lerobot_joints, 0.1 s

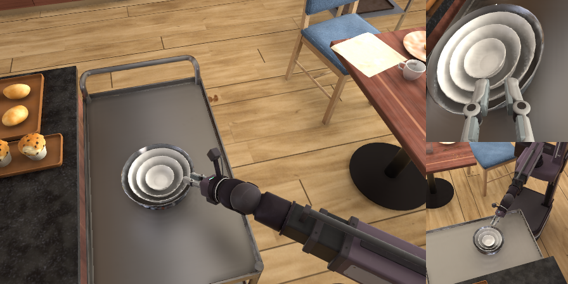R joints -3 41 36 -18 -29 -138, 779 6 969, 88 -11 -46, -28 -90 -32, 15. Torso joints 558. Camera 491 375 1757, 30 -51 -80, -86 -51 0
{"j1.pos": -2.8, "j2.pos": 41.5, "j3.pos": 36.3, "j4.pos": -18.3, "j5.pos": -28.8, "j6.pos": -138.0, "grip.pos": 22, "t1.pos": 558.4}

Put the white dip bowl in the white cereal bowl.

{"j1.pos": -4.0, "j2.pos": 23.4, "j3.pos": 18.3, "j4.pos": -19.4, "j5.pos": -28.2, "j6.pos": -137.0, "grip.pos": 75, "t1.pos": 557.4}
